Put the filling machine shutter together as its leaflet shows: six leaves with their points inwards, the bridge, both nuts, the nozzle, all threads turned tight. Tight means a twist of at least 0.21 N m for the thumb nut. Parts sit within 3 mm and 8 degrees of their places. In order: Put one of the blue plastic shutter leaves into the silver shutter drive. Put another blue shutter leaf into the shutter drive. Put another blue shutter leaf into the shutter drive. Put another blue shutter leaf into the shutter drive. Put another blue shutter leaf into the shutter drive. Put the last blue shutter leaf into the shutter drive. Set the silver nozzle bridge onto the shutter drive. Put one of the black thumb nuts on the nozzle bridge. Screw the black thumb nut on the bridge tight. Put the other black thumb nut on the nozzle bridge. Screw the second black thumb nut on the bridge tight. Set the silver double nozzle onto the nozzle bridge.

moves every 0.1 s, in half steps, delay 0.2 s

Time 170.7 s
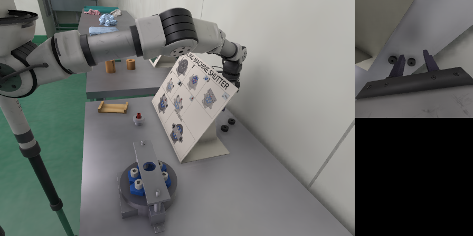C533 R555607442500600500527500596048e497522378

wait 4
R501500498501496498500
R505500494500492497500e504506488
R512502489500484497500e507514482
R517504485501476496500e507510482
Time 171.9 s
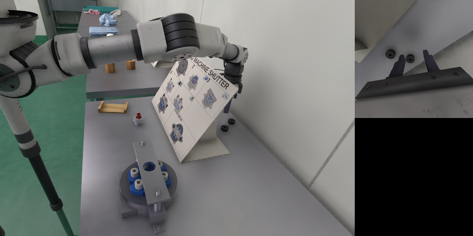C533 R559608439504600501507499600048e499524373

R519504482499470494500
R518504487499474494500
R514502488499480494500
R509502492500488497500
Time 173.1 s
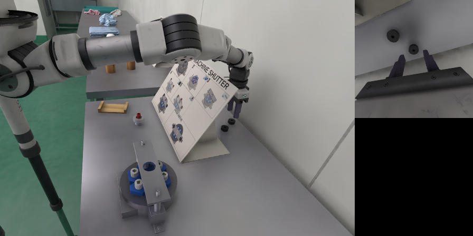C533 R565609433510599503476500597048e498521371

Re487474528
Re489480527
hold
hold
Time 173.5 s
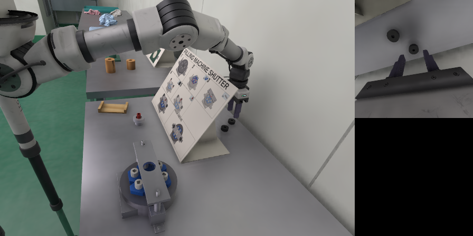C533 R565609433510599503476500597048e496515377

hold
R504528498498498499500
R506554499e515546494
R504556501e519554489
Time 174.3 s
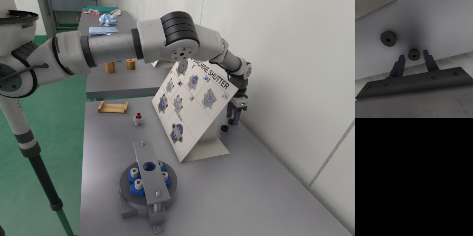C533 R566619433510599502475500597048e499525376

R500500500500500500460
R500500500500500500460
R500500500500500500460
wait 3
R500500500500500500460
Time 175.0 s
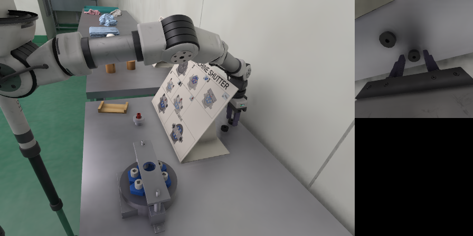C533 R566619433510599502475501597048e498525376

R500500500500500500469
hold
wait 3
R500480500
R501456496500502500500e502486478
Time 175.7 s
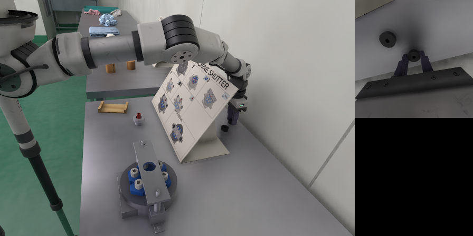C533 R566619433510599502475501597031e498525376

R503430480500508500500e504480457
R506418464500516500500e504476444
R508412448499520502500e500476436
R507414437499520502500e500478433
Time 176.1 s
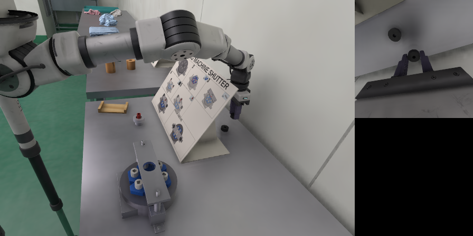C533 R567606429511599502481500598031e499520368

R505420430500520500500e494470431
R503424426500520500500e488466434
R498430422499518502500e487474433
R494434418499514502500e486484425
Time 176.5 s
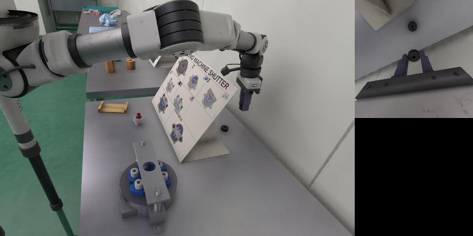C533 R568588414511599500496501600031e497514353

R486440415499512502500e484492418
R482444411499510502500e479498414
R474452410500506500500e479506411
R469458411502504501500e470504409
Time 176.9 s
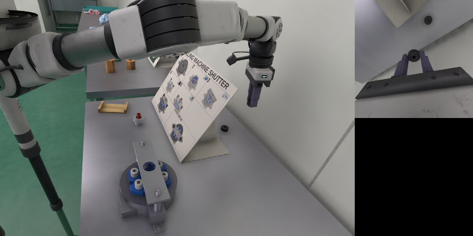C533 R565574396511599498506501600031e493511335

R460464409500504503500e462498413
R452472410499504502500e458506412
R444480414499504502500e450506412
R438486414
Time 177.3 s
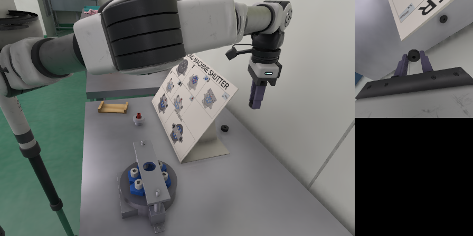C533 R557566376511599498509501600031e485512315

R433494418499502502500
R429502422
R424508426502504501500
R421514429
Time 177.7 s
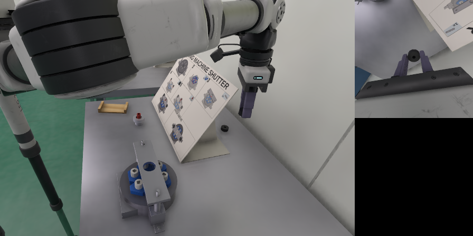C533 R542564358511599498511501599031e471511298

R419518432500502503500
R418522437500502503500
R416526438500502503500
R415528440500502503500
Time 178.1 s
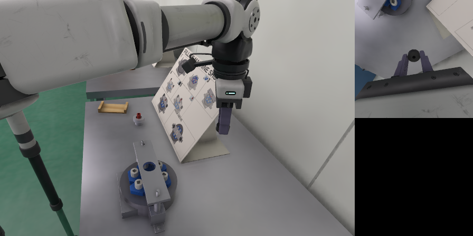C533 R525567343511599498513501599031e452512283

R417530441499504502500
R417534441
R419538441502502501500
R426540446502504501500
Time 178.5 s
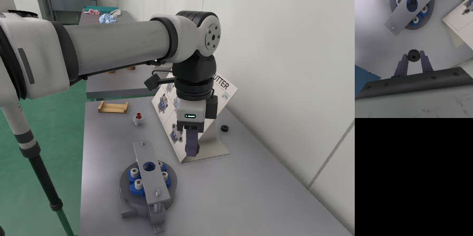C533 R506573330511599497516501599031e431516274

R446538459
R468534477499502502500
R486522489
hold
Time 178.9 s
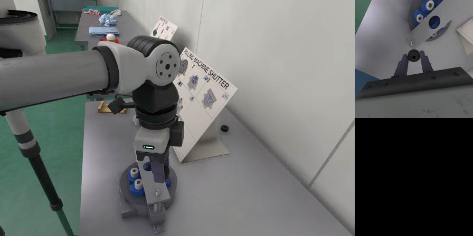C533 R494581321511599497518501598031e415522270

hold
hold
R500512503
R500524503503500500500
R500534503
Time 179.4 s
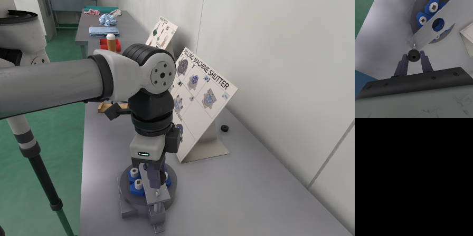C533 R494582321511599497518501598031e414522270

R502536501
R500532503
R499526502
R500518500
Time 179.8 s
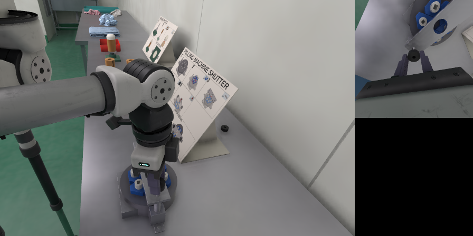C533 R494589321511599498518500598031e415526269

R500512500
R500506500
hold
hold
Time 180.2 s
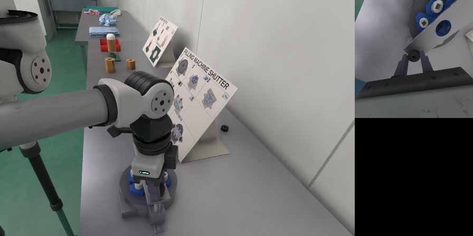C533 R494593321511599498518500598031e415527269

R500504500500500500517
hold
hold
hold
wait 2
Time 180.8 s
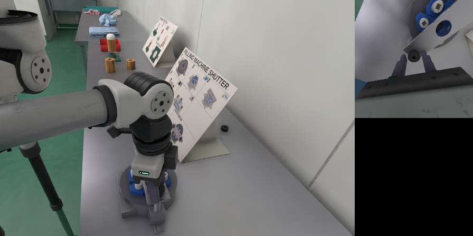C533 R494593321511599498518500598048e415528269

R500500500500500503500
R500502500504500508500
R500504500503500512500
R500504500502500514500
R500502500501486511500
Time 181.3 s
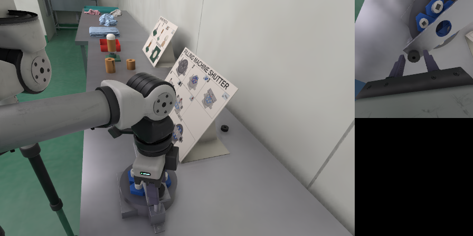C533 R494594321507600500518499598048e418528269

R500502500501458506500
R500500500502438501500
R500500500500430500500
R500500500500446500500
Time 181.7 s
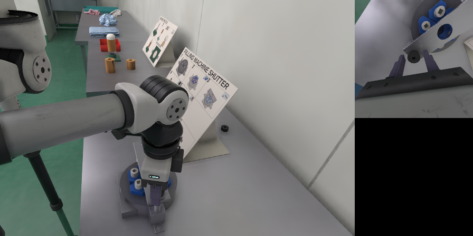C533 R494594321500600501497499600048e420529269

R500500500500474500500
hold
hold
R500500500500500500460
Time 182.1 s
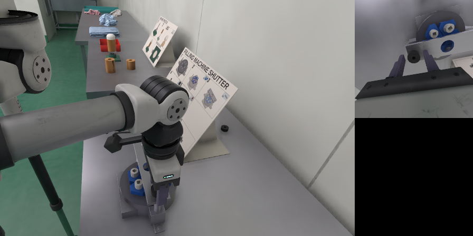C533 R494594321500600501466499594048e420530269

R500500500500500500460
R500500500500500500460
R500500500500502500460
hold
